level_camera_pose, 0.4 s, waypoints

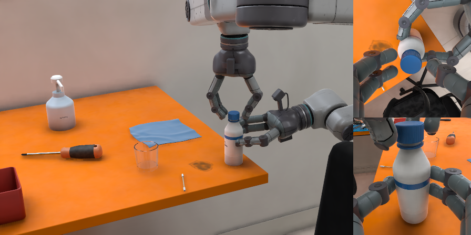R 119 515 1152, -95 16 -28, -29 0 96, 34, tips 0 -26 145, 12 26 146, -12 26 146. L 112 449 1148, 0 100 0, 95 0 -31, 34, tips 0 26 145, 12 -25 146, -12 -25 146. Camera 578, -1 37 93, 100 4 0
R530629538405516472471500596034t500500500i500500500m500500500 L528612537500600500595500469034t500500500i500500500m500500500

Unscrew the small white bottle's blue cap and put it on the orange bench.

R530630538406517472472500596019t500524491i500477492m500478492 L528612537501600499560499420037t500502500i500499500m500498500
